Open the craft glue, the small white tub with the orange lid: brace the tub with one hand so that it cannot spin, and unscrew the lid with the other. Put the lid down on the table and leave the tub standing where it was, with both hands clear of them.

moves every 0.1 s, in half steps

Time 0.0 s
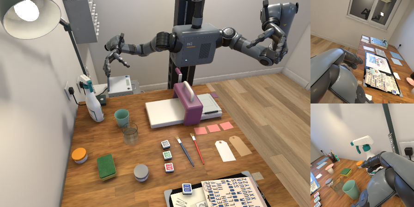C542 R448625454554545429421498439096t517487622i529606624m506607625r482607621e476650572 L609578412432556452443501582096t517513622i529394624m506393625r482393621e673623486

hold
Rm500498500
Rm500481499r501490501
Rm500456486r504458495
Ri500499500m500446464r505437468
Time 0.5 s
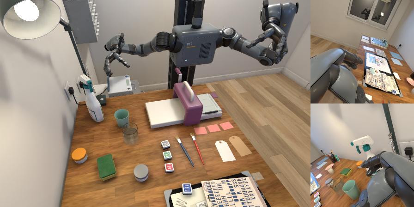C542 R448625454554545429421498439091t517487622i529606624m506583622r484589622e476650572 L609578412432556452443501582096t517513622i529394624m506393625r482393621e673623486

Rm500460458r503450449
Rm500483470r501479455
R500500500
Rm500499494r500500493 L500500500
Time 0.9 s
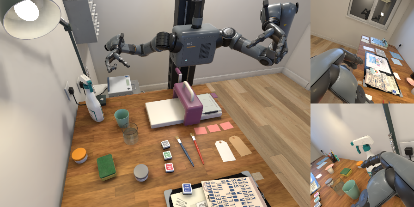C542 R448625454554545429421498439071t517487622i529605624m506544579r487540569e476650572 L609578412432556452443501582096t517513622i529394624m506393625r482393621e673623486

Rm500500496r500500498
Lm500502500
Lm500519499r501511502
Lm500544486r504542495
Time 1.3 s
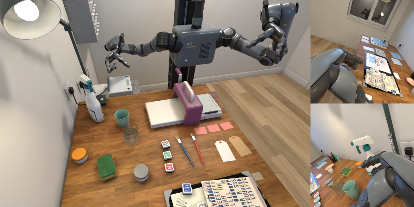C542 R448625454554545429421498439071t517487622i529605624m506544575r487540567e476650572 L609578412432556452443501582096t517513622i529394624m506399625r482396622e673623486

Li500501500m500554464r505563468
Lm500540458r503550450
Lm500517470r501522458
hold
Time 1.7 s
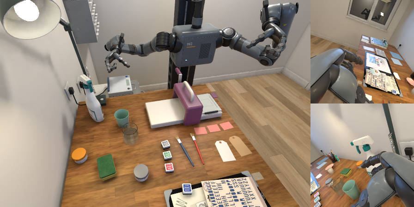C542 R448625454554545429421498439071t517487622i529605624m506544575r487540567e476650572 L609578412432556452443501582071t517513622i529395624m506456582r487461576e673623486

Lm500501494r500501493
Ri500499501 Lm500500496r500499495
R502500496500500496500t500506502i499490502
R505500493503498490500t500511502e491506489
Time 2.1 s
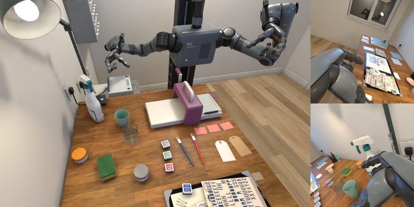C542 R449625454555545429421499439068t517488622i529602625m506544575r487540567e475650572 L609578412432556452443501582071t517513622i529395624m506456575r487460567e673623486

R512500483505496478500t500511501i499494500e481514474
R518500470508496465500t500505500i500497500e469506470
R525502459512496449500t500499500i500501500
R534500450518494438500t500510501i499488501m500500498r500500498
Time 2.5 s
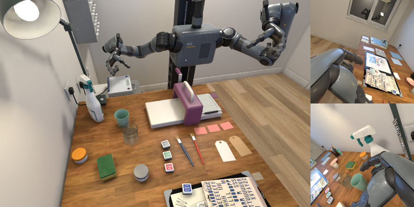C542 R453624448567533433426522437056t517498624i528595625m506544575r487540567e469651566 L609578412432556452443501582071t517513622i529395624m506456575r487460567e673623486

R539498442520494432500t500502500i500498500m500500499r500500499
R542496439524494430500t500510501i499492501m500500499r500500499
R542496439529496429500t501523499i499480499m500500497r500500497
R544494439533498429500t500496499i500504499m500500501r500500501
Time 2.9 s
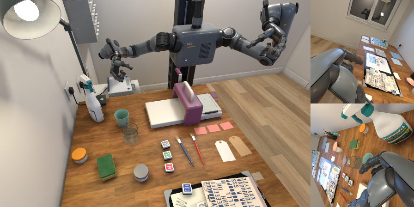C542 R462623436580506440452567443036t517511625i527582626m506544573r487540565e457645556 L609578412432556452443501582071t517513622i529395624m506456575r487460567e673623486

R545494441534500432500
R545492441538502434500e458466445
R544492439540502434500e461460441
R544490439544504437500e467464440
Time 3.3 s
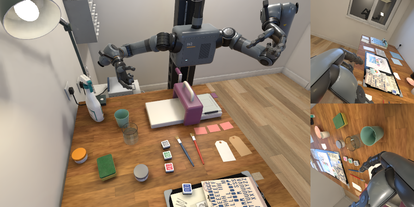C542 R472621423577483438494594467052t517500624i528593625m506544575r487540567e448638543 L609578412432556452443501582071t517513622i529395624m506456575r487460567e673623486

R543490441546504439500e471464436
R543490441547506441500
R543492443549508441500
R543490445551508442500
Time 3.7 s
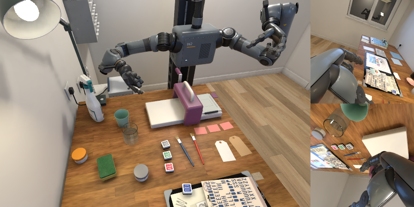C542 R481618409564475427537593501053t517500623i528593625m506544575r487540567e443630529 L609578412432556452443501582071t517513622i529395624m506456575r487460567e673623486

R539490444553510444500
R537492444553512446500
R535492446553512446500
R531492447553514446500
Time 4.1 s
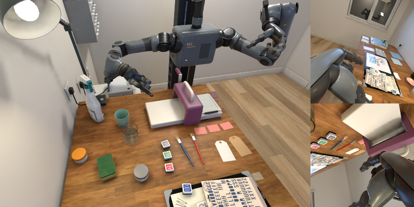C542 R488617397548484414572563529053t517500623i528593625m506544575r487540567e441623516 L609578412432556452443501582071t517513622i529395624m506456575r487460567e673623486

R527492447555516448500e500458450
R525492447555516448500e504454454
R523492446553518448500e503466456
R517492446551520448500e507470461
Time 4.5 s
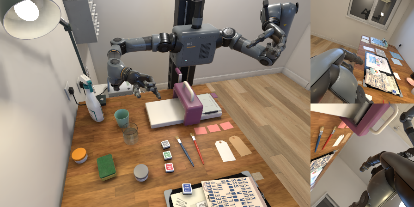C542 R493616384535506406592517535053t517500623i528593625m506544575r487540567e441614506 L609578412432556452443501582071t517513622i529395624m506456575r487460567e673623486

R510494447551520446500
R506496446551522446500
R501498444549524447500
R495500445549526447500
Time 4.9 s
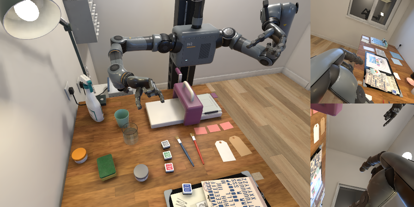C542 R494616374527527408594473520053t517500623i528593625m506544575r487540567e444608497 L609578412432556452443501582071t517513622i529395624m506456575r487460567e673623486

R489500444547528445500
R485502444545530443500
R478506445543530443500
R474510445541532444500
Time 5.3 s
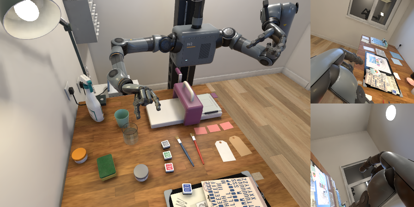C542 R490617361525551417572433480053t517500623i528593625m506544575r487540567e446609490 L609578412432556452443501582071t517513622i529395624m506456575r487460567e673623486

R466514446539536444500
R462516447537538444500
R454520450535540444500
R449526454533542444500
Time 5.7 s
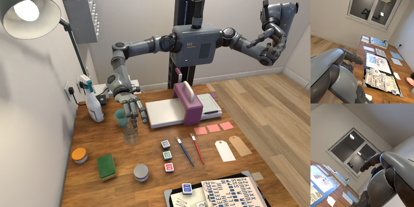C542 R483620351526561426536422448053t517500623i528593625m506544575r487540567e448614485 L609578412432556452443501582071t517513622i529395624m506456575r487460567e673623486

R443530457531544445500
R438536462529546447500
R433540470526550449500
R426546475526552449500
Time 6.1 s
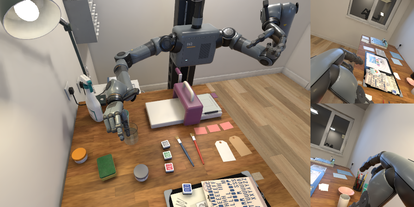C542 R468628342529567432477435427053t517500623i528593625m506544575r487540567e452628480 L609578412432556452443501582071t517513622i529395624m506456575r487460567e673623486

R423548485524556451500
R420552492522558454500e537556476
R419558502521562456500e535542478
R418556510519564458500e533532478
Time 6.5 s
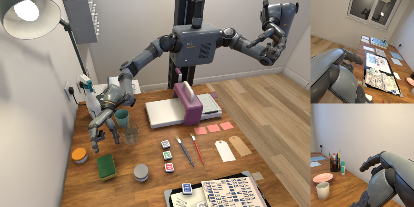C542 R451639339525569432429465439053t517500623i528593625m506544575r487540567e459639475 L609578412432556452443501582071t517513622i529395624m506456575r487460567e673623486

R419558522519566462500e528526481
R419560535518568466500
R424558545515570472500
R427556552515568476500
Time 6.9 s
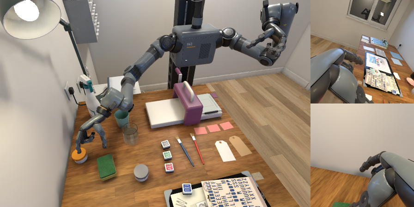C542 R433651346510572431402493479053t517500623i528593625m506544575r487540567e464644471 L609578412432556452443501582071t517513622i529395624m506456575r487460567e673623486

R437548551515562480500
R448540546512552483500
R463530538509540489500
R477520525509526493500
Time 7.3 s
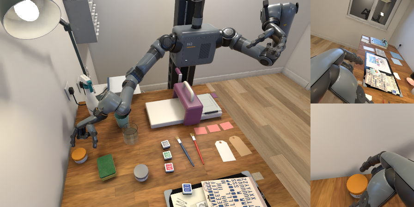C542 R421659356494577437402507518053t517500623i528593625m506544575r487540567e468644468 L609578412432556452443501582071t517513622i529395624m506456575r487460567e673623486

R488512513504514497500
hold
R500502502
hold
hold
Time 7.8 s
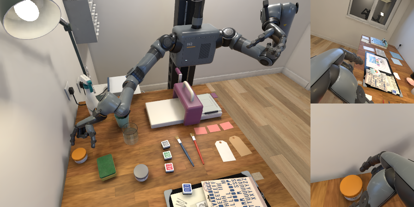C542 R419661358491578438403508524053t517500623i528593625m506544575r487540567e469644467 L609578412432556452443501582071t517513622i529395624m506456575r487460567e673623486

R498500498
R495502493500498500500
R490504487500496500500
R484508482500494500500
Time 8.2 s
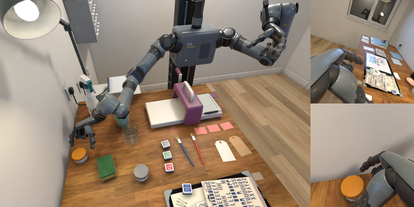C542 R418661356492578438403508523053t517500623i528593625m506544575r487540567e469643466 L609578412432556452443501582071t517513622i529395624m506456575r487460567e673623486

R482510480500492500500
R484514480500494500500
R488516486500496500500
R493520493
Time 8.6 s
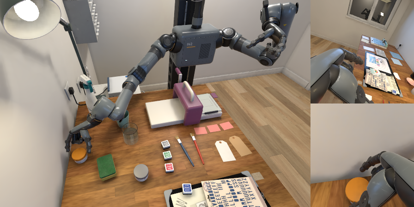C542 R415664352495579439402508518053t517500623i528593625m506544575r487540567e472640462 L609578412432556452443501582071t517513622i529395624m506456575r487460567e673623486

R498520498
R500516498
R498512500
R498508500
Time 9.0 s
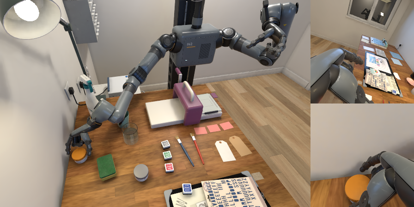C542 R414668352495579438402508518053t517500623i528593625m506544575r487540567e473640461 L609578412432556452443501582071t517513622i529395624m506456575r487460567e673623486

hold
hold
Rt500504500i500497500
Rt500506500i500495500
R500500500i500495500
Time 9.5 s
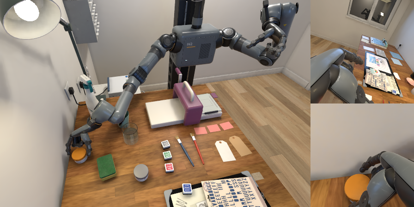C542 R414669352495579438402508518050t517502623i528591625m506544575r487540567e473640461 L609578412432556452443501582071t517513622i529395624m506456575r487460567e673623486

Rt500505500i500495500
Rt500505500i500495500
Rt500505500i500495500
Rt500504500i500495500
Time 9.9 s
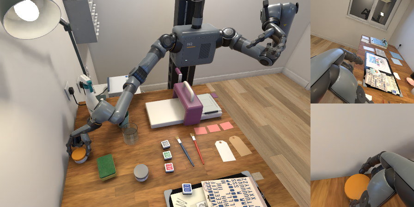C542 R414669351495579438402508518039t517508623i527584625m506544575r487540567e473640461 L609578412432556452443501582071t517513622i529395624m506456575r487460567e673623486

Rt500503500i500495500
Rt500499500i500499500
Rt500505500i500494500m500500499r500500499
Rt500511500i499489499m500500497r500500497
Rt501515499i499486498
Rm500500497r500500497
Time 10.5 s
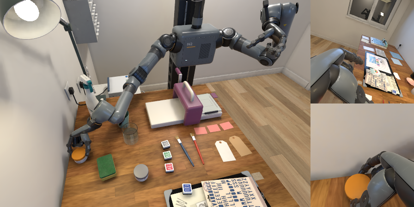C542 R414669351495579438402508518035t516510624i527580625m506544572r487540564e473640461 L609578412432556452443501582071t517513622i529395624m506456575r487460567e673623486

Rt502516499i499485498m500500497r500500497
Rm500500497r500500497
Rm500500497r500500497
Rm500500497r500500497
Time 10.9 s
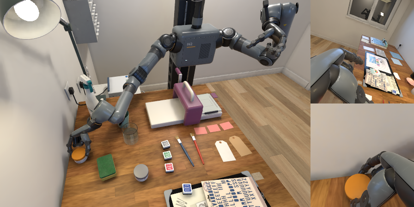C542 R414669351495579438402508518035t516511624i527580625m506544568r487540560e473640461 L609578412432556452443501582071t517513622i529395624m506456575r487460567e673623486

Lt500497501i499508501
R500496502m500500497r500501498 Lt500492502i499510502
R500492502 Lt500488502i499508501
R502484502 Lt500494502i499508501m500500499
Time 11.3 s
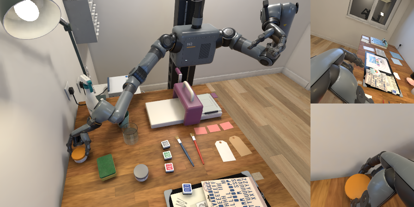C542 R414668352495579438402508518035t516511624i527580625m506544565r487541558e473640461 L609578412432556452443501582056t517503624i528405625m506456575r487460567e673623486

R506476503m500501498r500501499 Lt500483503i498521500m500500497r500500497
R511472509 Lt500498500i500501500m500501500r500500499
R520468517500502500500e481506520 Lt500489500i499508500m500500499r500500499
R531468526e476514529 Lt500505498i501490499m500500501r500500502
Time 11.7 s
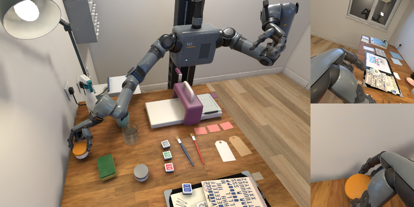C542 R418662354494578438402508519036t516511624i527580625m506545563r487542557e470641464 L609578412432556452443501582041t517493625i527416626m506456574r487460565e673623486

R543468529500496500500e476522535
R555466529500484500500e473524543 Lr500500501
R565458528500470500500 Lm500500501
R572452523500452500500
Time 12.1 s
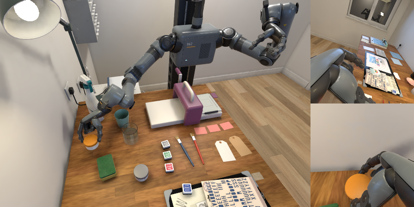C542 R428655360501578438401507508036t516511624i527580625m506545563r487542557e464646473 L609578412432556452443501582051t517500624i528408625m506456575r487460567e673623486

R574450517500440500500
R577448513500436500500
R579446510500436500500
R581448510500436500500
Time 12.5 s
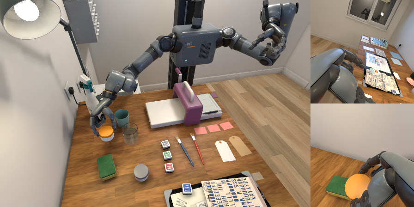C542 R448644363531579446409507459036t516511624i527580625m506545563r487542557e459647481 L609578412432556452443501582051t517500624i528407625m506456575r487460567e673623486

R583452510500438498500e485484508
R589456511500442498500t504515498r500501499
R595464511500448500500
R601470512500454500500
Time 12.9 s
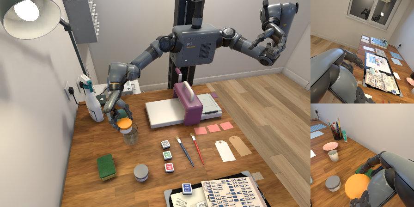C542 R466636366547579461430507429036t517511623i527580625m506545563r486543556e457644481 L609578412432556452443501582051t517500624i528407625m506456575r487460567e673623486

R605476513500458498500 L500502498
R607480515500466498500 L499508492497498506500
R609480517500478500500 L498516484497496512500
R610480521500492500500 L493532473494494519500
